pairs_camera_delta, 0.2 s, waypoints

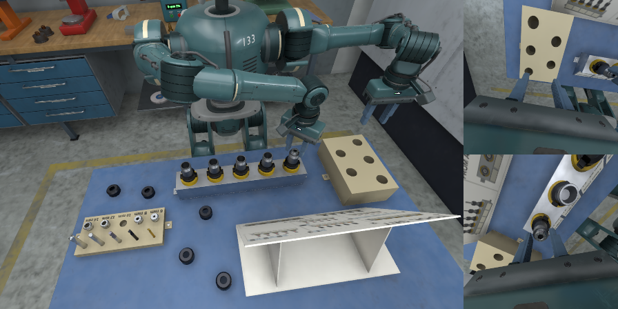R 195 -15 703, 2 65 76, -79 -45 41, 34. L 411 -102 661, 3 64 77, -100 6 -1, 46. Base. Camera 690, -3 -64 -77

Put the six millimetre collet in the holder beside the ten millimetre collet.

R: position x=-7 y=-11 z=-17 rotation rx=-0.1 ry=-1.1 rz=-1.3 | L: position x=+0 y=+0 z=+0 | base forward=+0 left=+0 turn_left=+0.0
